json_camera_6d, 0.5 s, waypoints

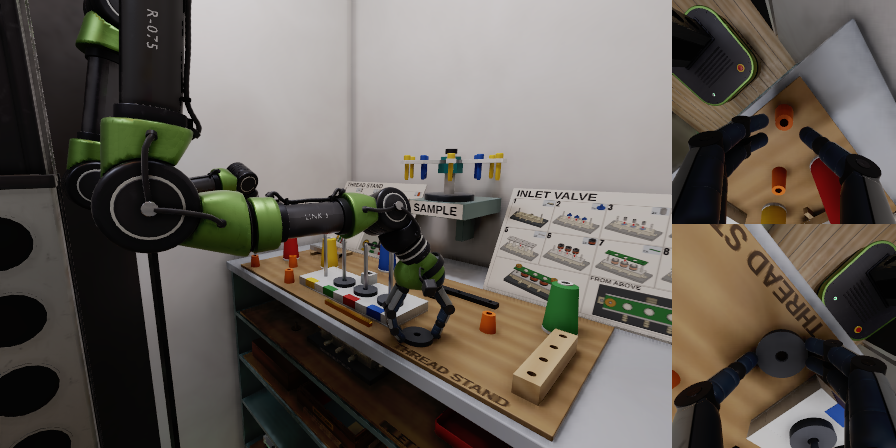R 150 199 579, 0 98 18, -100 0 -4, 52, tips 0 -38 146, 12 31 147, -12 31 147. L -267 74 1011, 1 98 18, 8 -18 98, 33, tips 0 26 145, 12 -25 146, -12 -25 146. Base. Camera 327, -1 -98 -18
{"right": {"position": [0.150, 0.199, 0.579], "rotation": [0.044, 0.178, -0.983, -0.999, 0.005, -0.044], "gripper": 0.052, "thumb": [0.000, -0.038, 0.146], "index": [0.012, 0.031, 0.147], "middle": [-0.012, 0.031, 0.147]}, "left": {"position": [-0.267, 0.074, 1.011], "rotation": [-0.997, -0.001, 0.081, 0.080, -0.181, 0.980], "gripper": 0.033, "thumb": [0.000, 0.026, 0.145], "index": [0.012, -0.025, 0.146], "middle": [-0.012, -0.025, 0.146]}, "base": [0.000, 0.000, 0.000]}

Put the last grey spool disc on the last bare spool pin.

{"right": {"position": [0.146, 0.168, 0.578], "rotation": [0.042, 0.180, -0.983, -0.999, 0.014, -0.040], "gripper": 0.037, "thumb": [0.000, -0.032, 0.145], "index": [0.012, 0.027, 0.146], "middle": [-0.012, 0.027, 0.146]}, "left": {"position": [-0.267, 0.074, 1.011], "rotation": [-0.997, -0.015, 0.078, 0.079, -0.175, 0.981], "gripper": 0.033, "thumb": [0.000, 0.025, 0.146], "index": [0.012, -0.026, 0.147], "middle": [-0.012, -0.025, 0.147]}, "base": [0.000, 0.000, 0.001]}
